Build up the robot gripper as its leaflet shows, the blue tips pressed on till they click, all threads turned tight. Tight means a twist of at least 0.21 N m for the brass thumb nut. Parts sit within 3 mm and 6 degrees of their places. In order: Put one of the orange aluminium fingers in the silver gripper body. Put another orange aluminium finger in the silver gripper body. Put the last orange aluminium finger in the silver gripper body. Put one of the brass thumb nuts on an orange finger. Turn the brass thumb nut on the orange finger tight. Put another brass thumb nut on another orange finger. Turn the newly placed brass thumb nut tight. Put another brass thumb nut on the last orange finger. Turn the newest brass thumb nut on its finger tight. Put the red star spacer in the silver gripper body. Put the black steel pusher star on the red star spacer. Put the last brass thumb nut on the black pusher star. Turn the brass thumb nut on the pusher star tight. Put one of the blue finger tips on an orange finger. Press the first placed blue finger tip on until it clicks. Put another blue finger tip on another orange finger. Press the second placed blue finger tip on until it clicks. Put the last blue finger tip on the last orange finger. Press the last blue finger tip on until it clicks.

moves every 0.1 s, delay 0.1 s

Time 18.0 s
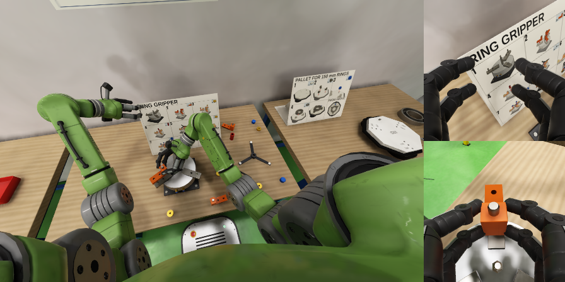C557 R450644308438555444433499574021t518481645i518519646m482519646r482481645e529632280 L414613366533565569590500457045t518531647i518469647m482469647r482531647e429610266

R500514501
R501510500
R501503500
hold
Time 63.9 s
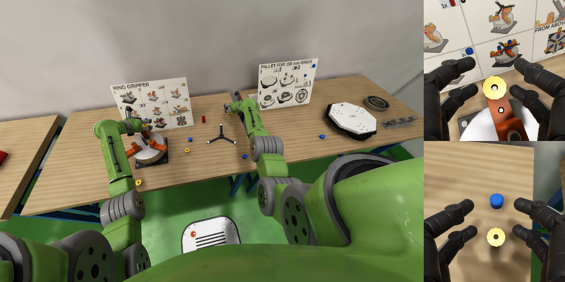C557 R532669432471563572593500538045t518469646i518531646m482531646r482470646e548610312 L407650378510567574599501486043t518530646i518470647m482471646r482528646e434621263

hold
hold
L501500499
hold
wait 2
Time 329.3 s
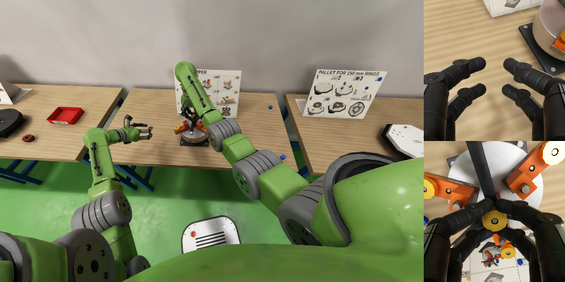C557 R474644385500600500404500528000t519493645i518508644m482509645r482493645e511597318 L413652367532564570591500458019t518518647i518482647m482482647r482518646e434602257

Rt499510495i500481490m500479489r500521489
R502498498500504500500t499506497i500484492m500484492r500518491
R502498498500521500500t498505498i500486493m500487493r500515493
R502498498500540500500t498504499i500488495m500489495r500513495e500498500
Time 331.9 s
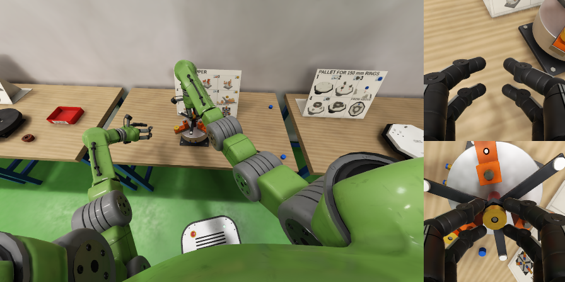C557 R474643385500600500466500594020t519482647i518518646m482518647r482482647e511595318 L413651367532564570591500458019t518518647i518482647m482482647r482518646e434602258

R502499499500461500500
R502499499500458500500
R502499498500459500500t500503500i500497500m500497500r500503500
R501500498500466500500t500505500i500495500m500494500r500505500
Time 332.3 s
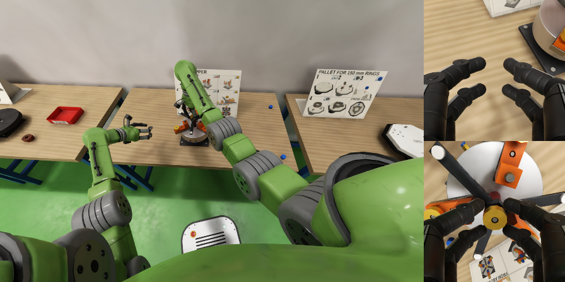C557 R474643385500600500421500562020t519482647i518518646m482518647r482482647e511596318 L413651367532564570591500458019t518518647i518482647m482482647r482518646e434602258

R501502498500476500500t500505500r500505500
R501500499500488501500t500505500i500495500m500494500r500505500
Rt500504500i500495500r500504500
R502499498500500500500t500506497i500491496m500489495r500510496
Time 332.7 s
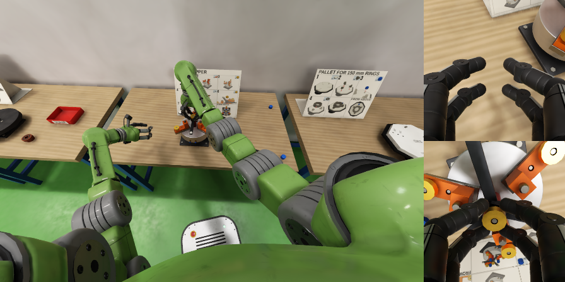C557 R474644385500600500404500529011t519487647i518514647m482513647r482486647e511597318 L413651367532564570591500458019t518518647i518482647m482482647r482518646e434602258

Rt500512494i500483491m500481490r500518491
Rt500507496i500490494m500487493r500512494
Rt500507496i500490495m500485492r500512494
Rt499510495i500484492m500480490r500518491
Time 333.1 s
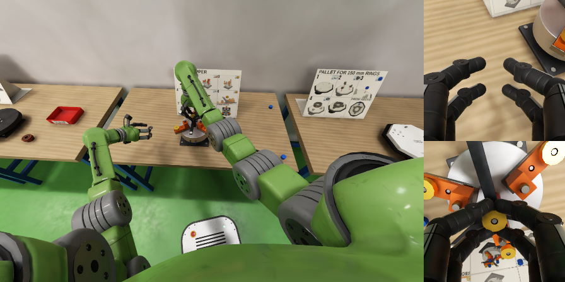C557 R474644385500600500404500529000t519492645i518508644m482509645r482492645e511597318 L413652366532564570591500458019t518518647i518482647m482482647r482518646e434602257

R501498498500503500500t499513493i500480489m500477487r500521488
R502498498500521500500t499515492i500477486m500473484r500525485
R502498498500541500500t499513492i500478487m500475485r500523486e500499501 Le499499502
R502497498501550500500t499511494m500477487r500522487
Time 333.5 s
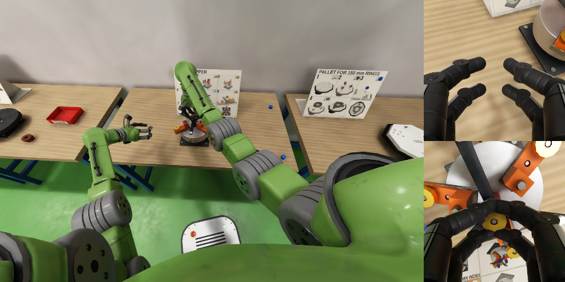C557 R474644385500600499412500548000t520498642i518505643m482504643r482495643e511596318 L413652366532564570591500458019t518518647i518482647m482482647r482518646e434602257

R502497498501552500500t499509495i500481490m500480489r500520489
R502496497500552500500t498508496i500482491m500482490r500519490
R502496497500549501500t498507497i500483492m500483491r500518491
R501497498500531501500i500484492m500483491r500516492
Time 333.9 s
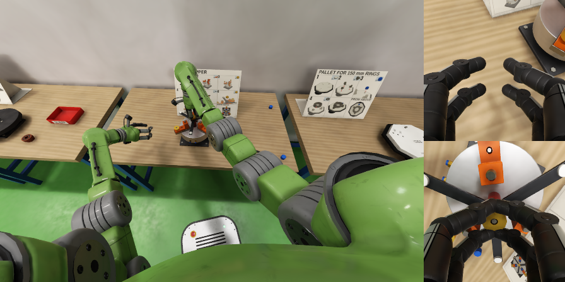C557 R474644385500600500468500595000t520498642i518504643m482504644r482496643e511596317 L413652366532564570591500458019t518518647i518482647m482482647r482518646e434602257

R501497498500512500500t499506497i500487493m500485492r500514493
Rt499505498i500490495m500488494r500511495
Rt499503499i500493497m500490496r500508496
R502497498501500500500t499502500i500494498m500492497r500507497
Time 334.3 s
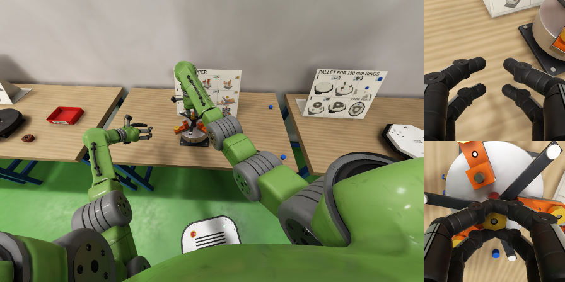C557 R474644385500600499486501599000t520497643i518504644m482505644r482496644e511594318 L413652366532564570591500458019t518518647i518482647m482482647r482518646e434602257

R502498497501496500500t499499501i500499499m500496498r500503499
R501498498500490500500t499491502i500507501m500505500r500494501
R501497498500487500500t499486503i500512502m500512502r500488502
R501496498500488500500t499486502i500513502m500513502r500487502
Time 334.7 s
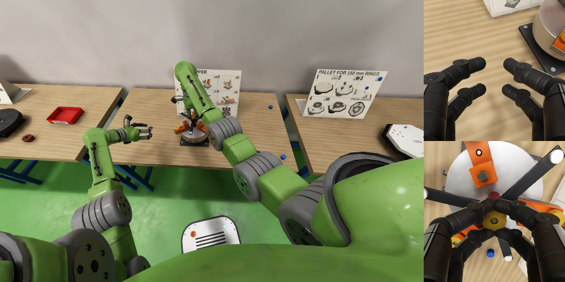C557 R474644385500600500476500597000t520492645i518507644m482507644r482493645e511595318 L413652366532564570591500458019t518518647i518482647m482482647r482518646e434602257

R501497498500493500500t499491501i500512502m500513502r500488502
Rt499498500i500506501m500506501r500495501
Ri500501500m500501500r500499500
Ri500499500
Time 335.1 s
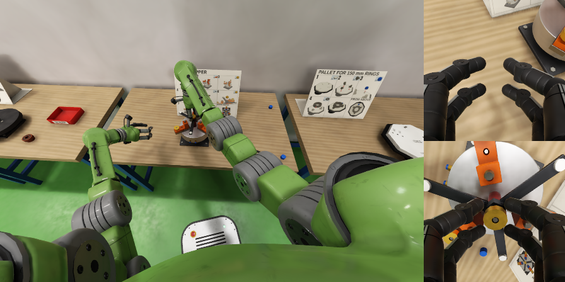C557 R474643385500600500467500594023t518481647i518520647m482520647r482481647e511595318 L413652367532564570591500458019t518518647i518482647m482482647r482518646e434602258

R502499499500499500500i500498500m500498500
R502499499500492500500r500501500
R501499498500483501500
R501499498500471501500
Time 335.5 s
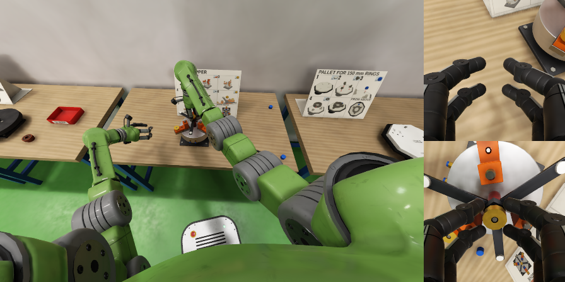C557 R474644385500600500459500591020t518482647i518518647m482518647r482481647e511595318 L413652367532564570591500458019t518518647i518482647m482482647r482518646e434602258

R501499499500461500500
R502499499501457500500
R502499498501458500500t500503500i500497500m500497500r500503500
R502500498500466500500t500505500i500495500m500494500r500506500
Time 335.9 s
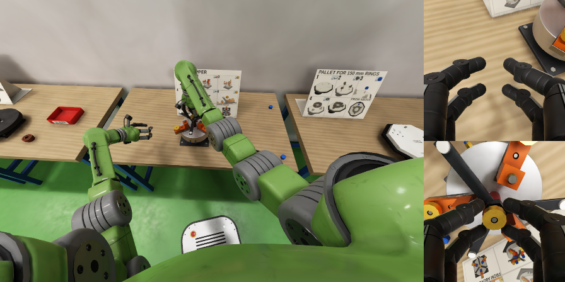C557 R474644385500600500417500555020t518482647i518518647m482518647r482482647e511596318 L413652367532564570591500458019t518518647i518482647m482482647r482518646e434602258

R501500499500477500500t500505500i500495500
R501500499500488500500t500505500i500495500m500494500r500506500
Rt500501500i500498499m500498499r500502499
Rt500508496i500487494m500487494r500513494
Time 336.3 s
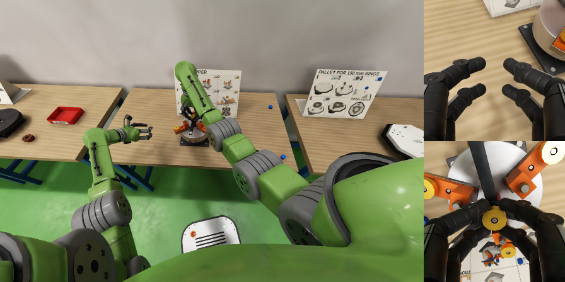C557 R474644385500600500404500528009t518488647i518513647m482512647r482488647e511597318 L413652367532564570591500458019t518518647i518482647m482482647r482518646e434602258

Rt500517491i500475486m500475486r500525486
Rt500522488i500470482m500469481r500531481
Rt500520489i500470482m500470481r500530481
Ri500473484m500474484r500526484
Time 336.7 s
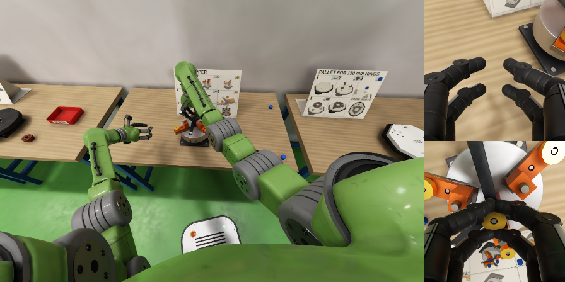C557 R474644385500600500404500528000t520497642i518505643m482503643r482496643e511597318 L413652366532564570591500458019t518518647i518482647m482482647r482518646e434602257

R502497497500503500500t498512494i500475486m500478487r500524486e499502502 Le499499502
R502497497500521500500t498510495i500478488m500480489r500521488
R502497497500541500500t498509496i500480489m500482490r500519490
R502497497500551500500t498508496i500483491m500485492r500515492
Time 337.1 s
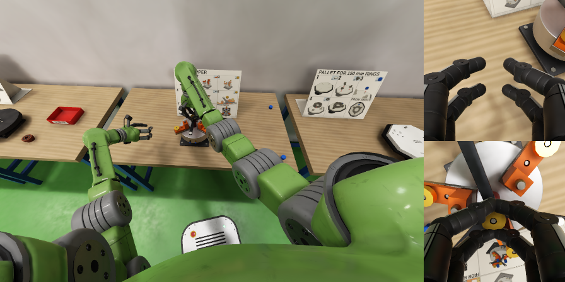C557 R474645385500600500408500540000t520497643i518505644m482502643r482497643e511598318 L413652366532564570591500458019t518518647i518482647m482482647r482518646e434602257

R502497497500552500500t498505498i500487494m500489495r500511495
R502497497500553500500t498504499i500491497m500492497r500507497
R501497497500550500500t498503499i500494498m500493497r500503498
R501497497500533500500t498502499i500497499m500494498r500499500
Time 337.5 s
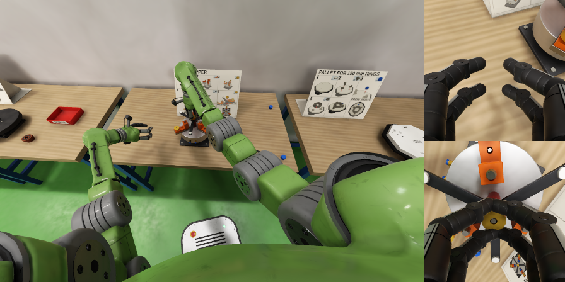C557 R474645385500600500467500594000t520493645i518505645m482507645r482501643e511596317 L413652366532564570591500458019t518518647i518482647m482482647r482518646e434602257

R501498496t498502500i500496499m500494498r500497501
Rt499502500i500499500m500494498r500495502
Rt499502499i500501500m500495498r500493502
R501498496501501500500t499501500m500495498r500492503
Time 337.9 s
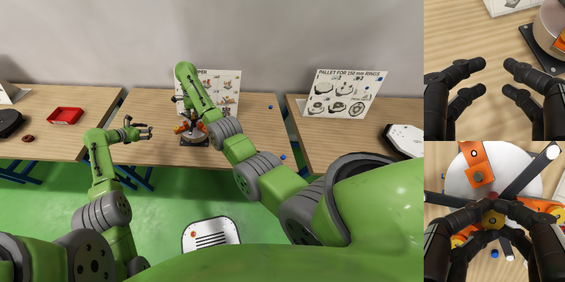C557 R474645385500600500485500599000t520492646i518505645m482511647r482502643e511595317 L413652366532564570591500458019t518518647i518482647m482482647r482518646e434602257

R501497496501496500500t499499500i500504501m500497498r500489503
R501497496500491500500t499494501i500509502m500502499r500484504
R501496496500489499500t499491501i500512502m500505499r500481504
R501496496500489499500t499490501i500510501r500481504
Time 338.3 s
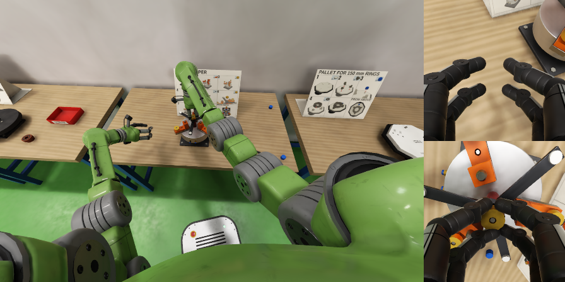C557 R474644385499600500475500597005t520489646i518510646m482513647r482498643e512595317 L413652366532564570591500458019t518518647i518482647m482482647r482518646e434602257

R500497496500493500500t498494500i500508500m500504500r500483503
Rt499498500i500503500r500493501
Rr500499500
Rt500501500i500499500r500502500
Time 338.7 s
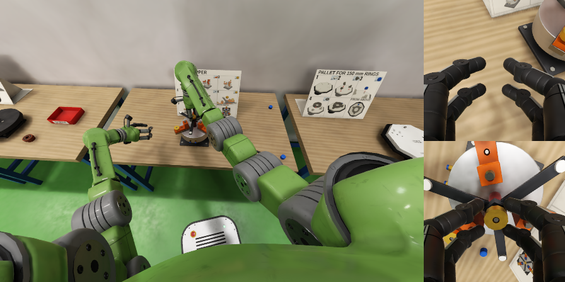C557 R474644385500600500467500594022t518481647i518519647m482518647r482480647e511595318 L413652367532564570591500458019t518518647i518482647m482482647r482518646e434602258

hold
hold
R501498498500492500500r500501500
R501498498500481500500
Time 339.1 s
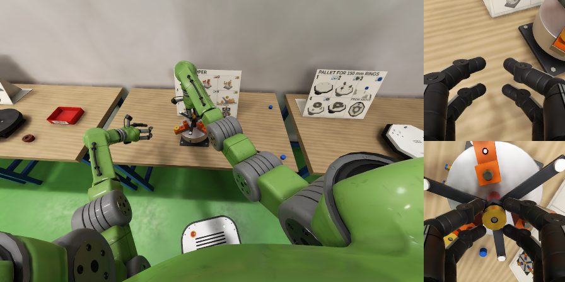C557 R474644385500600500467500595020t518482647i518518647m482518647r482481647e511595318 L413652367532564570591500458019t518518647i518482647m482482647r482518646e434602257

R501499498500468500500
R501499499500457500500e499507502 Le499500503
R502499499500452500500 Le500504501
R502499499500451500500
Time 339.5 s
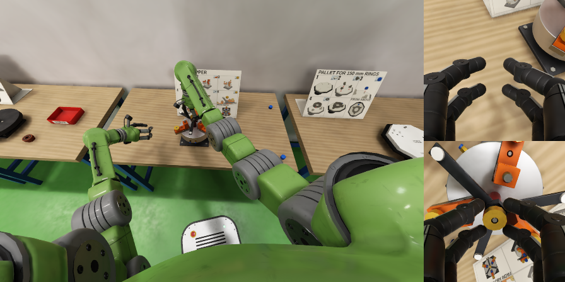C557 R474644385500600500423500564020t518482647i518518647m482518647r482482647e511597319 L413652367532564570591500458019t518518647i518482647m482482647r482518646e434602258

R502499499500451500500
R501499498500453501500t500504500i500497500m500497500r500503500
R501500498500463501500t500506500i500495500m500495500r500505500
R502500498501476500500t500506500i500495500m500495500r500505500
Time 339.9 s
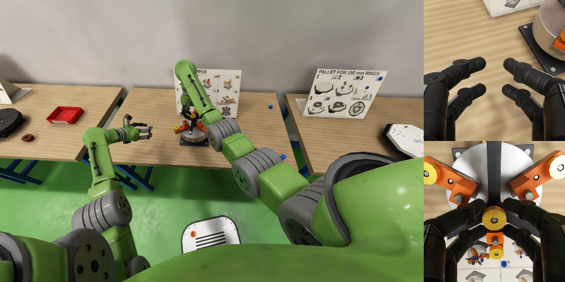C557 R474643385499600500400499500017t518484647i518517647m482517647r482483647e511598319 L413651367532564570591500458019t518518647i518482647m482482647r482518646e434602258

R502500499501488500500t500505500i500495500m500494500r500505500
R501500498500496500500t500502499i500498499m500498499r500502499
Rt500509496i500487494m500486494r500514494
Rt500516492i500478489m500477488r500522489
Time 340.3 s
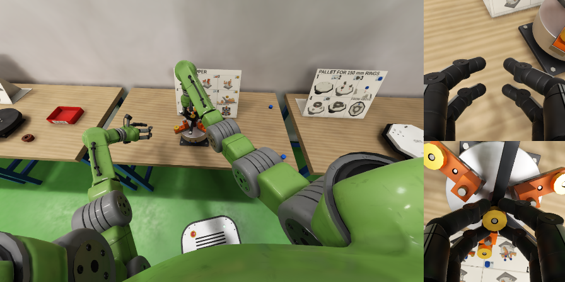C557 R474643385500600500401500483007t518489647i518512646m482512647r482488646e511599319 L413651367532564570591500458019t518518647i518482647m482482647r482518646e434602258

Rt500514493i500481491m500479490r500520490
Rt500511495i500485493r500519491
Ri500485493m500483492r500518492
R502497498500504500500t499506497i500490495m500487494r500513494
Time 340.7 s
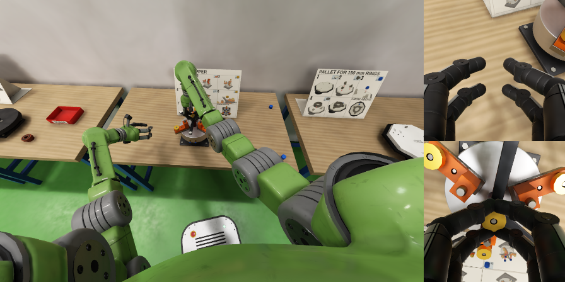C557 R474644385500600500401500484000t520496644i518505643m482506644r482493644e511599318 L413651366532564570591500458019t518518647i518482647m482482647r482518646e434602257

R502498498500522500500t499506497i500489495r500514494
R502498498500542500500t499506498m500487494r500513494
R502498498500552500500t499506498i500491496
R502497498500555500500t499506498i500495498m500488496r500507497
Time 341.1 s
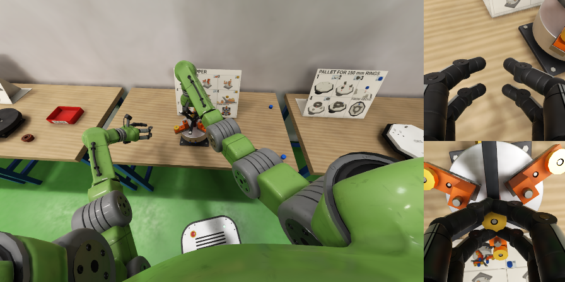C557 R474644385500600499403500524000t520494645i518502643m482508645r482496644e511598318 L413651366532564570591500458019t518518647i518482647m482482647r482518646e434602257

R502497498501556500500t499505498i500498499m500491497r500504498
R502497498501557500500t499503499i500501501m500493498r500501500
R501497499501556500500t499503499i500504502m500492498r500501500
R501497500500553500500t499501500i500513505m500498500r500492503e499494502 Le499499502
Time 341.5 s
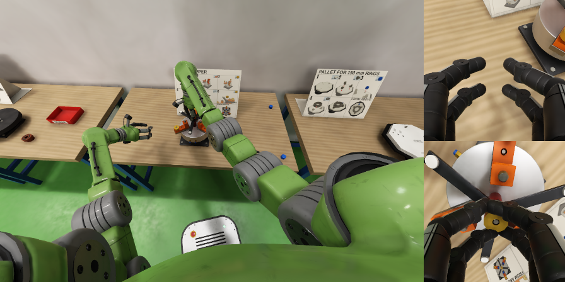C557 R474644385500600500440500580000t519490647i518498642m482511647r482498644e511596318 L413651366532564570591500458019t518518647i518482647m482482647r482518646e434602257

R501497500500535500500i500516506r500490502
R501498499500516501500t500505498i500521508m500497499r500487502
R501497499i500527511m500496499r500485503
R501497499499503500500i500531511r500482503
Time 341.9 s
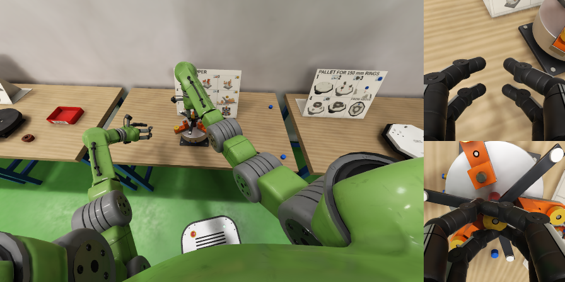C557 R474644385499600501485499599000t518483649i518492638m482512648r482500644e511596317 L413651367532564570591500458019t518518647i518482647m482482647r482518646e434602258

Ri500535512m500497499r500480504
Ri500539513r500479504
R503502500499500499500t500501499i500539510m500498498r500489501
R504504501499495499500t500493499i500543506m500502497r500496499
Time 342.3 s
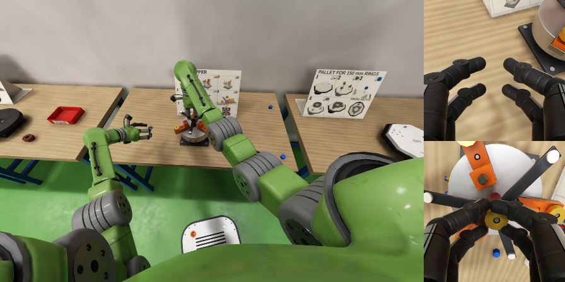C557 R474643386499600501486499599008t519489647i518514648m482515649r482481648e511595319 L413651367532564570591500458019t518518647i518482647m482482647r482518646e434602259

R502502500499490500500t500493500i500507499m500504498r500501499
R501498498500487500500i500487497m500505499r500503499
R501496497500487500500i500481497m500503500
R501497496500492500500
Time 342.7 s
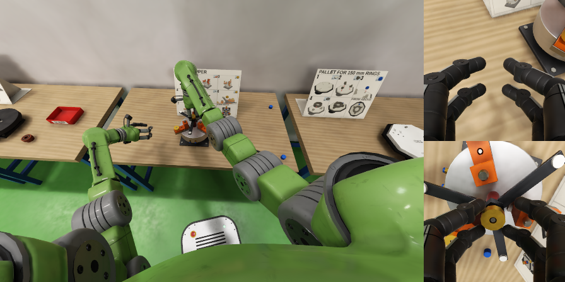C557 R474644385500600500474500597033t519483647i518532649m482517646r482480647e511595317 L413652366532564570591500458019t518518647i518482647m482482647r482518646e434602257

Ri500494499m500500501r500501500
Ri500497499
hold
hold
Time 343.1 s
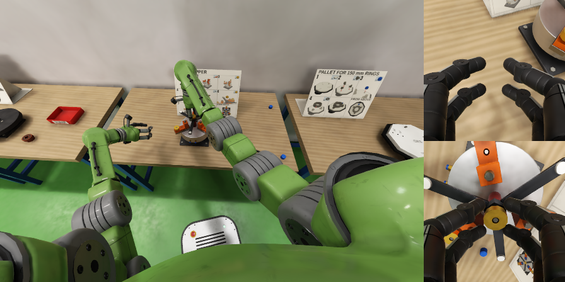C557 R474643385500600500467500594020t519482647i518519647m482518647r482482647e511595318 L413651367532564570591500458019t518518647i518482647m482482647r482518646e434602258

hold
R502488498
R502478498
R501476499
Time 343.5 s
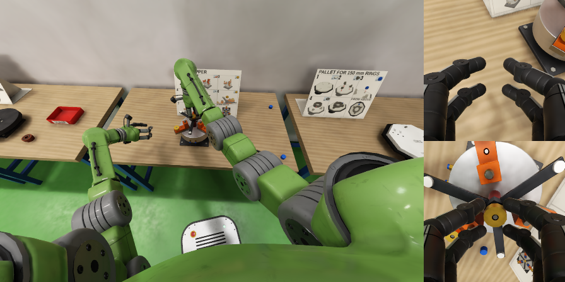C557 R474642385500600500467500595019t519482647i518518646m482518647r482482647e511594318 L413651367532564570591500458019t518518647i518482647m482482647r482518646e434602257

R503481499500501500500
R512493500500505500500
R525506502500510500500
R535511503500514500500
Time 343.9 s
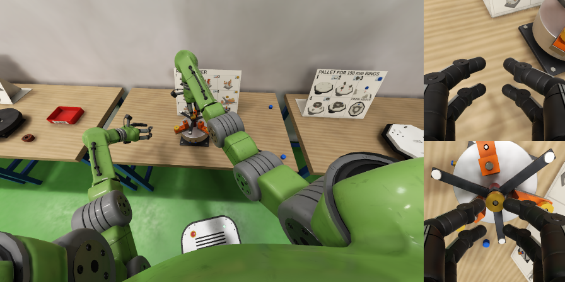C557 R476634385500600500470500596019t519482647i518518646m482518647r482482647e512591319 L413651367532564570591500458019t518518647i518482647m482482647r482518646e434602258

R541510504500517500500
R543506504500519500500e521511500
R542502504500519500500e521508501
R542500504500518500500e520505502
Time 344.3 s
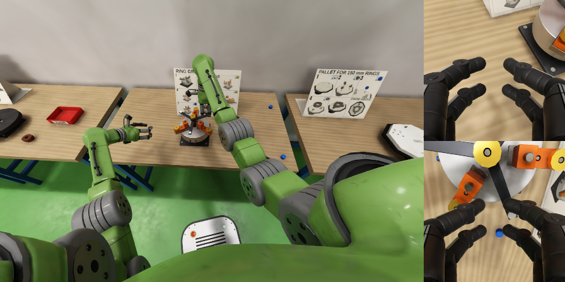C557 R492639387500600500494500600019t519482647i518518646m482518647r482482647e520596318 L413651367532564570591500458019t518518647i518482647m482482647r482518646e434602258

R542499504500518500500
R542500504500519500500
R541502505500518500500
R539512505500517499500
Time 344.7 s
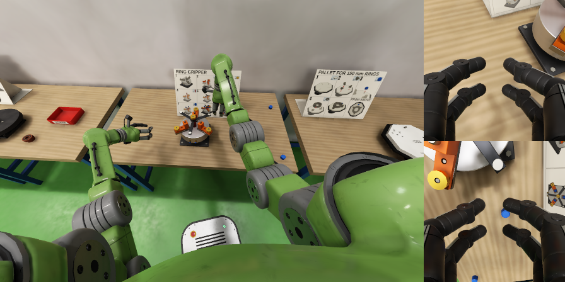C557 R512640390499600501526500597019t519482647i518518646m482518647r482482647e530599318 L413652367532564570591500458019t518518647i518482647m482482647r482518646e434602258

R537525504499516499500
R531537502500513500500
R524544502501511500500
R520546501501509500500e509525498 Le499499502
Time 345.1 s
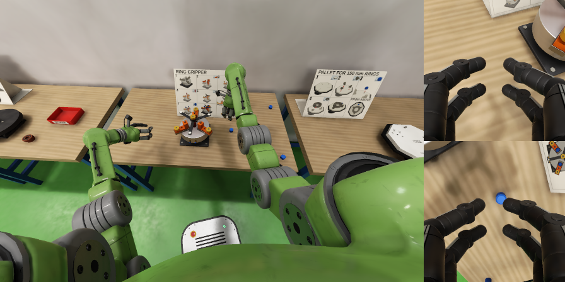C557 R525650392500600500544500590019t519482647i518518646m482518647r482482647e537603318 L413652367532564570591500458019t518518647i518482647m482482647r482518646e434602258

R517542501500507499500e507519498
R510533500501504499500e504513498
R504524499501502500500e502510499 Le499501502
R501512499
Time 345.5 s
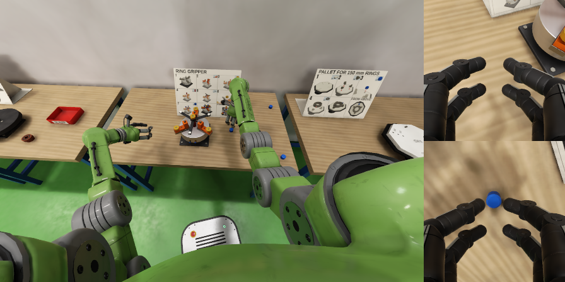C557 R532667393500600499554500584019t519482647i518518646m482518647r482482647e540611317 L413651367532564570591500458019t518518647i518482647m482482647r482518646e434602257

R500503499
hold
hold
hold
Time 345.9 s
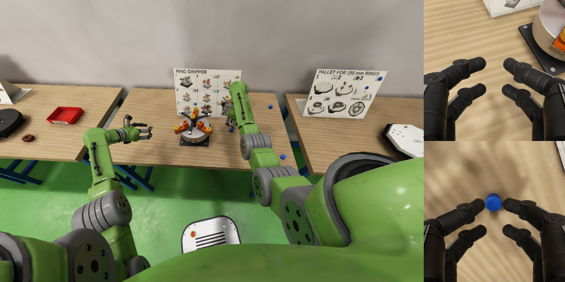C557 R533671393500600500555500584019t519482647i518518646m482518647r482482647e540613316 L413652367532564570591500458019t518518647i518482647m482482647r482518646e434602258

hold
R500499499
R499499499
hold
R500499499
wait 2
R500508498
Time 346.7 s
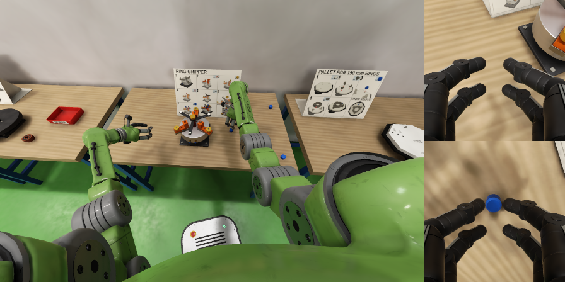C557 R532670394500600500554500584019t519482647i518518646m482518647r482482647e540612317 L413652367532564570591500458019t518518647i518482647m482482647r482518646e434602258

R500516498
R500519498
R500518499t500503500i500498500m500497500r500503500
R500515499t500505500i500495500m500494500r500505500
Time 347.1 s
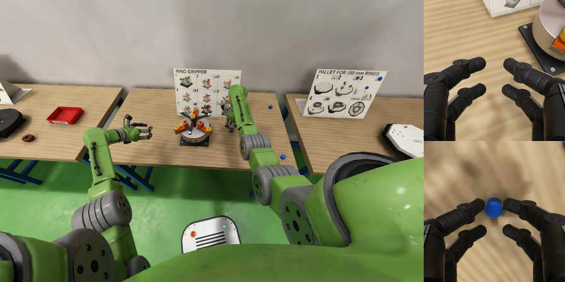C557 R532675393500600500554500584019t519482647i518518646m482518647r482482647e540614316 L413652367532564570591500458019t518518647i518482647m482482647r482518646e434602258

R500512499t500505500r500505500
R500507498t500505500i500495500m500494500r500505500
Rt500505500i500495500m500494500r500505500
Rt500505500i500495500m500494500r500505500
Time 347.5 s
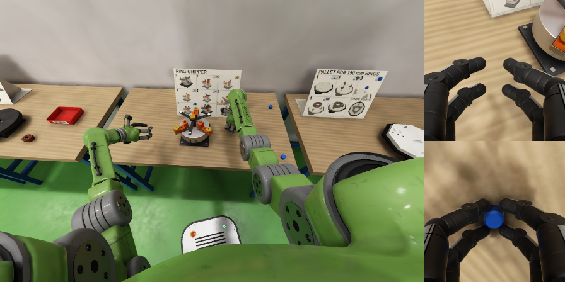C557 R532682393500600500554500584010t519487647i518514646m482513647r482486647e540615316 L413652367532564570591500458019t518518647i518482647m482482647r482518646e434602258

Rt500505500i500495500m500494500r500506500
Rt500505500i500495500r500506500
Ri500495500
Rt500513494i500483492m500481491r500518491
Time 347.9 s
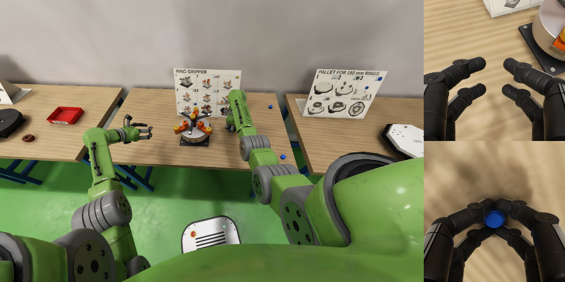C557 R532682393500600500554500584000t519494647i518508647m482507648r482492647e540615316 L413652367532564570591500458019t518518647i518482647m482482647r482518646e434602258

R501498499t500519489i500473485m500472484r500527484
R501490499t500521487i500470481m500469480r500530481
R500481499t499526484i500464475m500464474r500536475
R500478499t499528481i500460470m500460469r500540470
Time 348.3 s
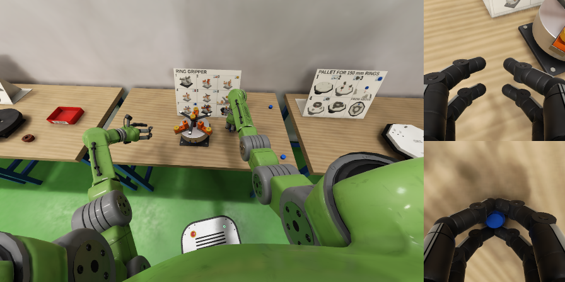C557 R532680393500600500555500584000t519496646i518506647m482505647r482494647e540615316 L413652367532564570591500458019t518518647i518482647m482482647r482518646e434602258

R500481498
R501489498t500523486i500466478m500467477r500533478
Ri500466477m500466476r500534477
R500499499
